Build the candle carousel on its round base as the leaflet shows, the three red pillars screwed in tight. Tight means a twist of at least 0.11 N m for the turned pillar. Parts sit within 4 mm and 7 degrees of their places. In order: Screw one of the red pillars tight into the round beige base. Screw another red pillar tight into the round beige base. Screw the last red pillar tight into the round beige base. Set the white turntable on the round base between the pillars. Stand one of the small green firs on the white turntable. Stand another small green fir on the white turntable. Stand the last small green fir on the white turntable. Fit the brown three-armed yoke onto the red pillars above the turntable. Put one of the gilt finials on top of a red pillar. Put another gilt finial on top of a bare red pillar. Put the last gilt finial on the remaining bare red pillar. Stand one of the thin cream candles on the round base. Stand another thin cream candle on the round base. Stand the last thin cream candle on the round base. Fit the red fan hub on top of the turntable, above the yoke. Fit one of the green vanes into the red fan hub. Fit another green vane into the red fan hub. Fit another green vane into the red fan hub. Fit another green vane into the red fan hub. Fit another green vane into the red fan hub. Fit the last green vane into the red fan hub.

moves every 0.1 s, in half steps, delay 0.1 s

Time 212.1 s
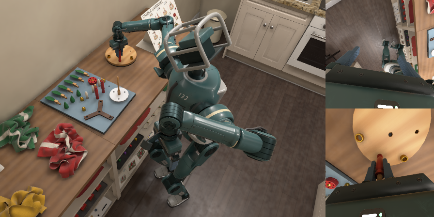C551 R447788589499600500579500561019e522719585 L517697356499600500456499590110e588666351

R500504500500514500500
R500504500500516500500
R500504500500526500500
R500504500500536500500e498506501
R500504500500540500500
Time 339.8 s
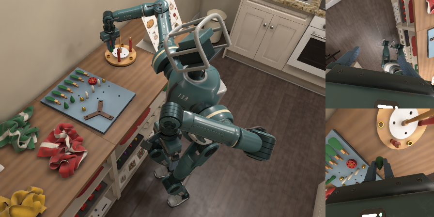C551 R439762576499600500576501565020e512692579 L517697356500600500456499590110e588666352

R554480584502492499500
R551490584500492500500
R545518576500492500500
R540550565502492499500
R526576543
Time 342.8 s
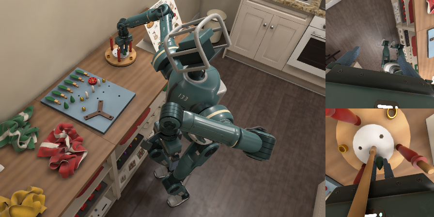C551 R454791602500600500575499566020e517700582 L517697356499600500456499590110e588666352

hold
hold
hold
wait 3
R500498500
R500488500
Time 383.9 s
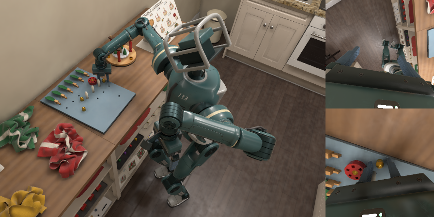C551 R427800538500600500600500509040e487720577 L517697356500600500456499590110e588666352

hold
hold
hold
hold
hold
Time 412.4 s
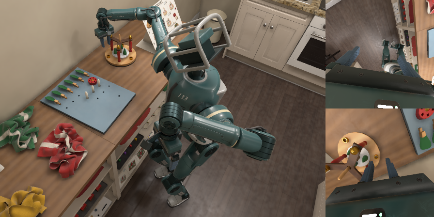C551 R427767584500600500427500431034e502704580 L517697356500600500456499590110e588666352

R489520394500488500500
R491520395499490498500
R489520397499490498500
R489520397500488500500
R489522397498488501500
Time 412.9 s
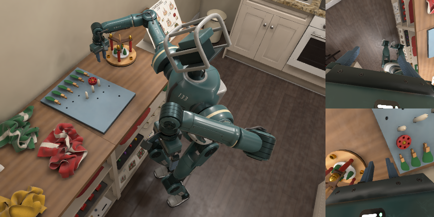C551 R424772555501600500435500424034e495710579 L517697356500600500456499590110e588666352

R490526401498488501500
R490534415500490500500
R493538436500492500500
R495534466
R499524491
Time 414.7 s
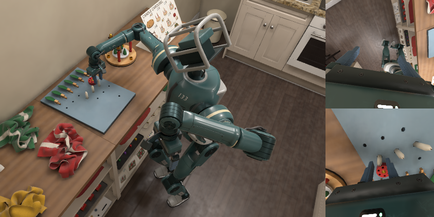C551 R422791529500600500443500418034e482727573 L517697356500600500456499590110e588666352

R500520500
R500506500
hold
hold
R500500500500498500466
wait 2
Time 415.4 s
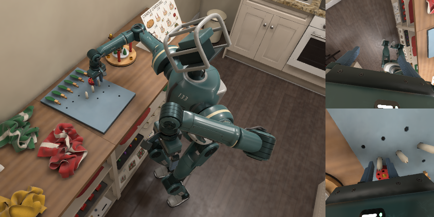C551 R422795529500600500444500417033e482728573 L517697356500600500456499590110e588666352

hold
hold
hold
hold
hold
R500488500
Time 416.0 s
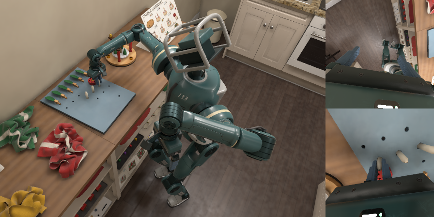C551 R422795529500600500444500417013e482728573 L517697356500600500456499590110e588666352

R500474500
R500462500
R501454504
R503450528
R504450556500502500500
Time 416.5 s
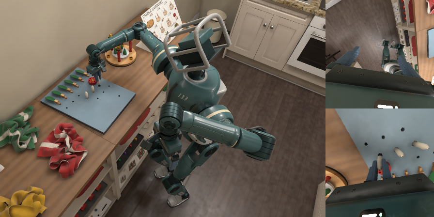C551 R422786530500600500444500417013e482726574 L517697356500600500456499590110e588666352

R506466580
R507486591
R508496599e541456515
R508496599
R508496599
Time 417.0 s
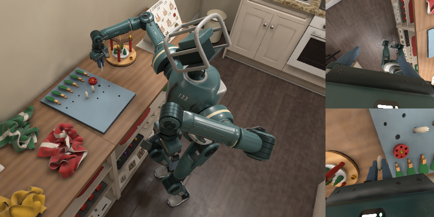C551 R424780554500600499444500417013e493712579 L517697356500600500456499590110e588666352

R509498597503500500500
R509496597
R508496599
R508496599
R507500594
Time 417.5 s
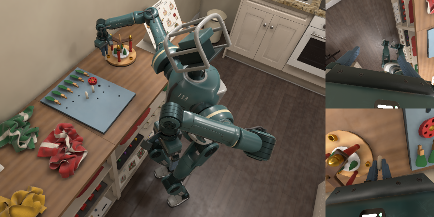C551 R426779581500600500444500417013e499705580 L517697356499600501456499590110e588666352

R505514578
R504530556
R504530529
R501522509
R500510500
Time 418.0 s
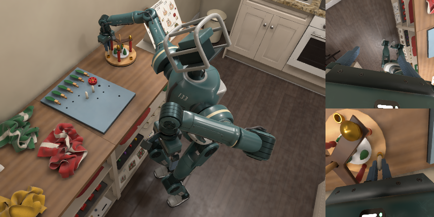C551 R427784597500600500444500417013e498707580 L517697356500600500456499590110e588666352

hold
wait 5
R500502500
R498506501497500500500
R498508501
R498510501
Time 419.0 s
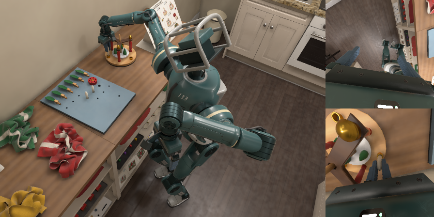C551 R427786597500600500444500417013e497708580 L517697356500600500456499590110e588666352

R500512500
R500512500
R500510500
R500510500
R500512500
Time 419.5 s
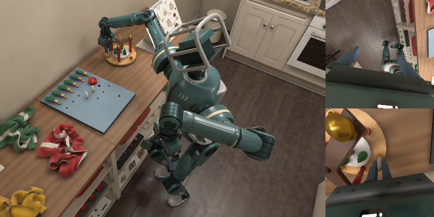C551 R427789597500600499444499417013e496709580 L517697356500600500456499590110e588666352

R500512500
R500508500
hold
hold
hold
R500502500499500498521
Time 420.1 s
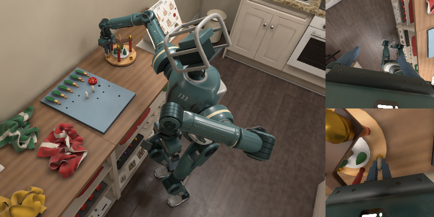C551 R427791597500600499444499417013e496710580 L517697356499600500456499590110e588666352

R500500500
hold
R500494500
R500474500
R499452496500502500500
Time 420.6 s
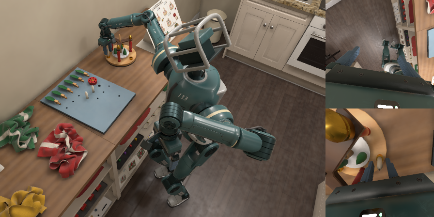C551 R427790597501600499444499417034e496710580 L517697356500600500456499590110e588666352

R496438478501514502500
R493436453500526500500
R489460424500536500500
R486488406500546500500
R485500397500550500500e489510498
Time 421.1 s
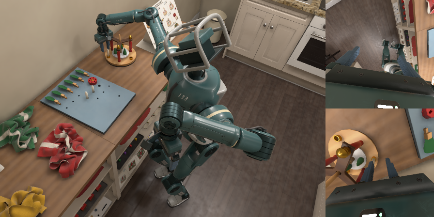C551 R425776584500600499427500432034e499705580 L517697356500600500456499590110e588666352

R485502397500550500500e483518497
R485502397498548501500e478526497
R485502397498550501500
R485500397500550500500
R485502397500550500500
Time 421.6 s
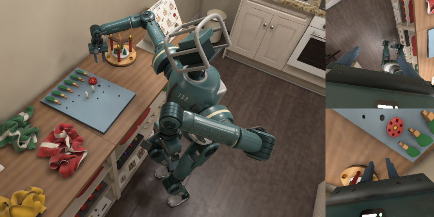C551 R421776556499600500404499473034e494710579 L517697356500600500456499590110e588666352

R485502397500550500500
R485502397500550500500
R485500397500550500500
R484504400500548500500
R486518416500544500500
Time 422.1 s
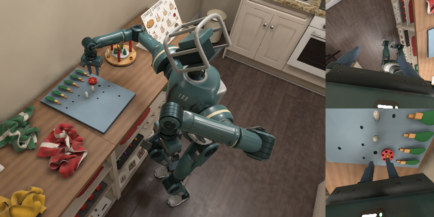C551 R417776527500600500402500520034e480729572 L517697356500600500456499590110e588666352

R490532435498538501500
R495532466498522501500
R500524490
R500512500
R500504500
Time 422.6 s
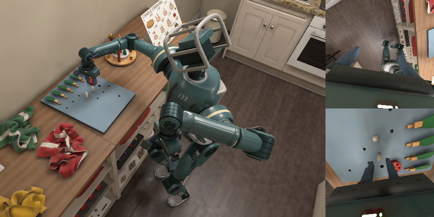C551 R415783516500600499409500542034e472739564 L517697356500600500456499590110e588666352

hold
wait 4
R501508502502500499500
R503518500
R503534500502500499500
R500546500
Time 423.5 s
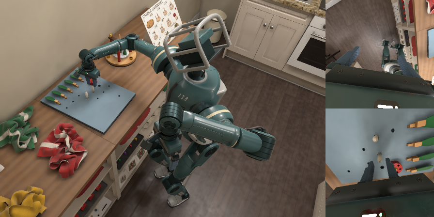C551 R415786516500600500409500541034e472739564 L517697356500600500456499590110e588666352

R500546500
R500536500
R500520500
R500506500
hold
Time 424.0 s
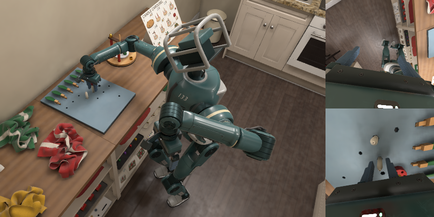C551 R415795516500600501409500542034e473742564 L517697356500600500456499590110e588666352

hold
R500500500500500500466
hold
hold
hold
hold
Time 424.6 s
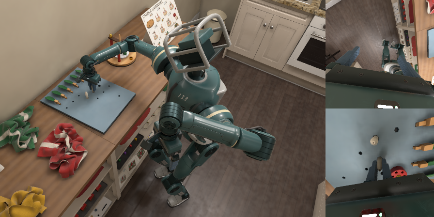C551 R415795516500600501409500541013e473742564 L517697356500600500456499590110e588666352

hold
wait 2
R500486500
R501472502
R502460506500502500500
R509454516500506500500
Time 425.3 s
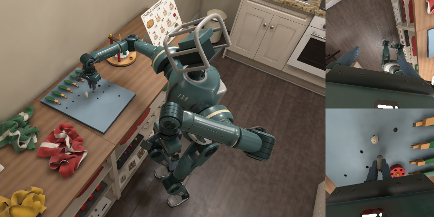C551 R415791516500600501409500542013e473741564 L517697356500600500456499590110e588666352

R528456542500514500500
R546464570500522500500
R554470584499526498500
R555476586499528498500
R555480586499526498500e578376529
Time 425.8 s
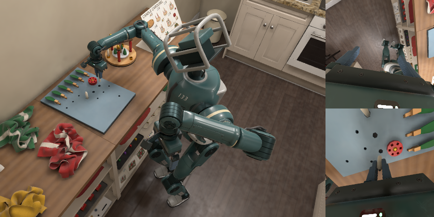C551 R425781532500600500418500557013e484723575 L517697356500600500456499590110e588666352

R556480588500526500500e578394515
R555480589500526500500
R555480589499526498500
R556480588499526498500
R555480586502526499500
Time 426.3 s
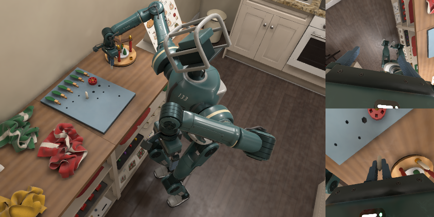C551 R441776556500600499435500576013e506695579 L517697356500600501456499590110e588666352

R555482586502526499500
R555482589500526500500
R555484589500526500500
R556488588502526499500
R554506584502526499500
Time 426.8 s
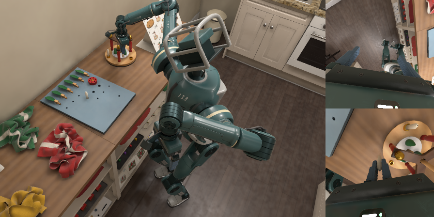C551 R456771581500600500456500590013e524685576 L517697356500600500456499590110e588666352

R549526578500524500500
R534552557500520500500e508520511
R518566531502514499500e491526514
R507554512502506499500
R502530503
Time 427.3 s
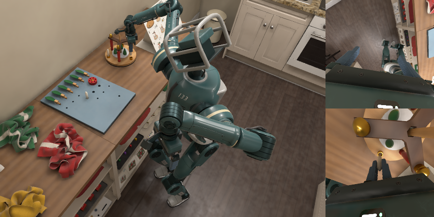C551 R466783596501600499473501596013e528688578 L517697356500600500456499590110e588666352

R502512499
hold
hold
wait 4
R498502501
R497504502498502501500
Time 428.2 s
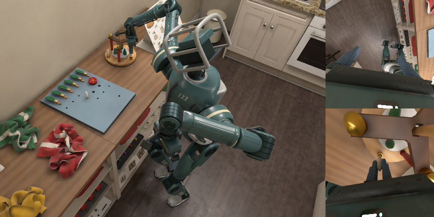C551 R466785596501600500473500596013e527689578 L517697356500600500456499590110e588666352

R498508501497502502500
R500510500
R500510500
R500510500
R500512500
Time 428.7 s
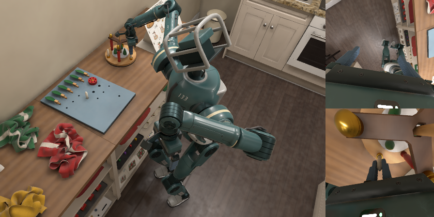C551 R466787596500600498474501597013e527690579 L517697356500600500456499590110e588666352

R500512500
R500510500
R500510500
R500508500
hold
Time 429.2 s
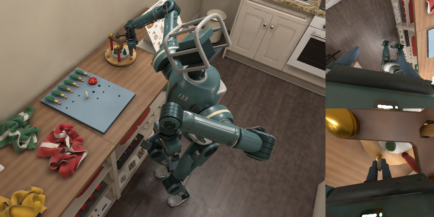C551 R466790596500600498474501596013e525692580 L517697356500600500456499590110e588666352

hold
hold
R500500500501500502521
hold
R500500500
hold
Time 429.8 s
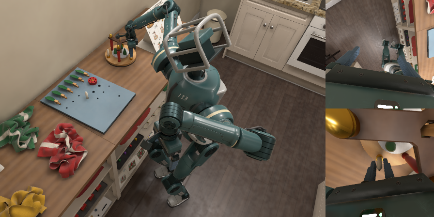C551 R466791596499600499474501596026e525692580 L517697356500600500456499590110e588666352

hold
hold
hold
R500498500
R500486500
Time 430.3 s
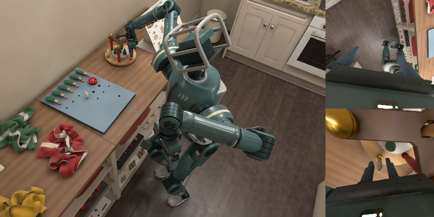C551 R466791596499600499474501596034e525692580 L517697356500600500456499590110e588666352

R500464500
R496438495
R492416486499498498500
R482416469499494498500
R466432446500490500500e500482490
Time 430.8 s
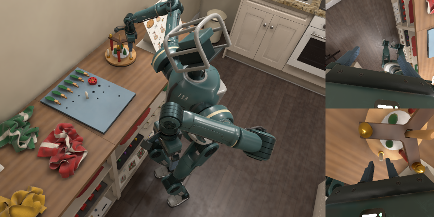C551 R464775594499600499473501596034e529686577 L517697356500600500456499590110e588666352

R454454427500486500500e485490496
R449478416500486500500e466496500
R446496413500486500500e452502503
R445506411500486500500e445512506
R445508411500486500500
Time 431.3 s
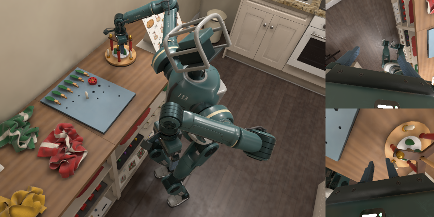C551 R451767573499600499461500592034e523683576 L517697356500600500456499590110e588666352

R445508411500486500500
R445508411500486500500
R445508411500486500500
R445508411500486500500
R445508411500486500500
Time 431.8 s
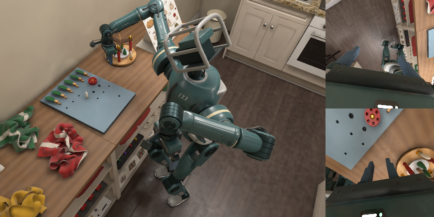C551 R436769548500600500449500586034e505691577 L517697356499600500456499590110e588666352

R450508418500488500500
R458506432500490503500e438614496
R464504444500490503500e443644487
R463504446498490501500e437656462
R454508430500490500500e427636434
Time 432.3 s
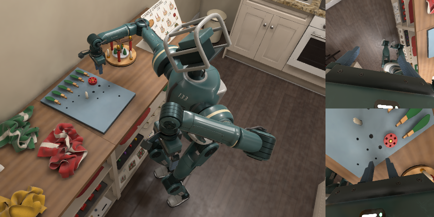C551 R424771529500600499440500580034e485721575 L517697356499600500456499590110e588666352

R446510413501488502500e422586421
R447516407501486502500e426536423
R451524417501486502500e439508433
R460540435500488500500e460502452
R471552457500490500500e478504469
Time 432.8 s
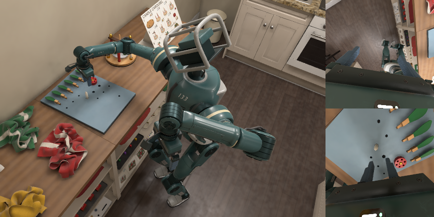C551 R411775506500600500431500573034e466741556 L517697356499600500456499590110e588666352

R487542479e493508488
R496524495
R500512500
hold
hold
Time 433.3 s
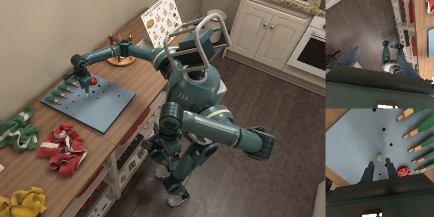C551 R408783502500600500429500570034e463742552 L517697356499600500456499590110e588666352

hold
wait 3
R501508502498498501500
R502518503
R501532502
R500544500
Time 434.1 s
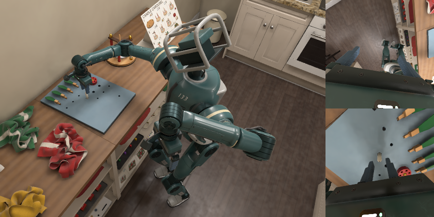C551 R408785502499600500428500570034e464743553 L517697356500600500456499590110e588666352

R502546499
R500538500
R500520500
R500506500
hold
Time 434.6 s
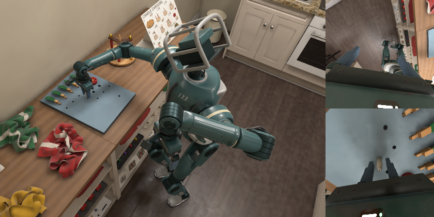C551 R408795502499600500428500570034e465746553 L517697356500600500456499590110e588666352

hold
R500500500500500500466
hold
hold
hold
hold
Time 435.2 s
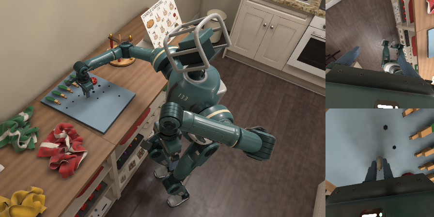C551 R408795502499600500428500570014e465746553 L517697356500600500456499590110e588666352

hold
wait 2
R500488500
R500472500
R501460504
R503452515
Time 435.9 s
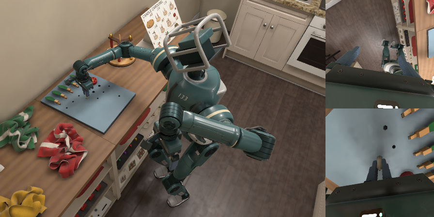C551 R408792502499600500428500570012e465745553 L517697356500600500456499590110e588666352

R515450544
R524454574
R528460589
R528464593
R528466593
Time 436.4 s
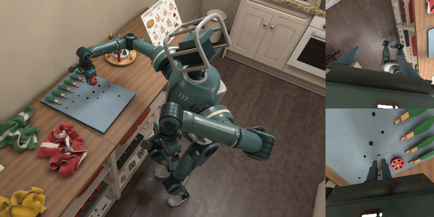C551 R413780517499600499428500570012e472736564 L517697356500600500456499590110e588666352

R528468593
R528468593
R528466593499500498500
R528468593
R527468594
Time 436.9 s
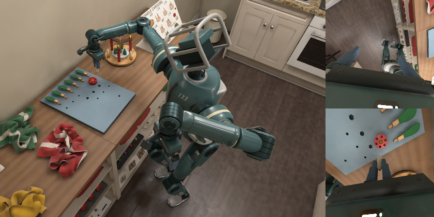C551 R421771543499600499428500569012e489717577 L517697356500600501456499590110e588666352

R528468596
R530468595500502500500
R528468593
R528468593
R530468595
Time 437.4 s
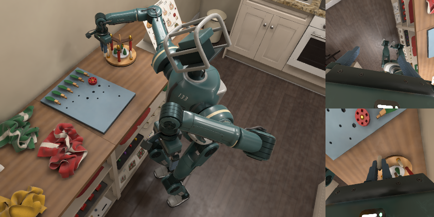C551 R429762569499600499429500570012e504701580 L517697356500600500456499590110e588666352

R530468595
R527466594
R527468594
R528468593
R528468593
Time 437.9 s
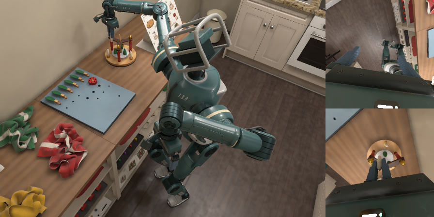C551 R437753596499600499429500570012e511697581 L517697356499600501456499590110e588666352

R528472596
R528480596
R527504592
R524534584
R516568560501500502500
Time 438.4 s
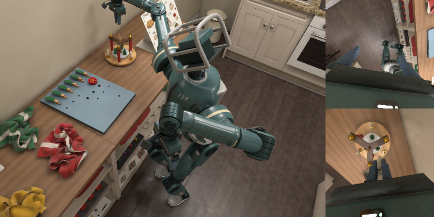C551 R445747622499600498429501570012e508699581 L517697356499600501456499590110e588666352

R509592533
R503602515
R501602504
R500596500
R500582500
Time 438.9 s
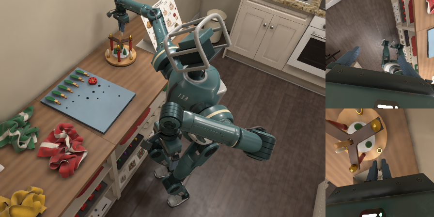C551 R447771631499600499429500570012e505708582 L517697356499600501456499590110e588666352

R500556500
R500530500
hold
R499502498
hold
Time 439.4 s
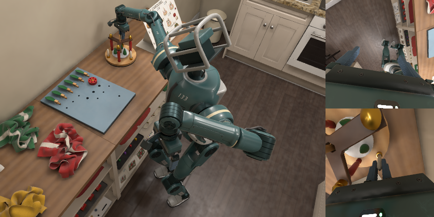C551 R447785631498600499428500570012e502712582 L517697356500600500456499590110e588666352

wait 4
R502502499
R500506497
R500508497
R500510497
R500512500
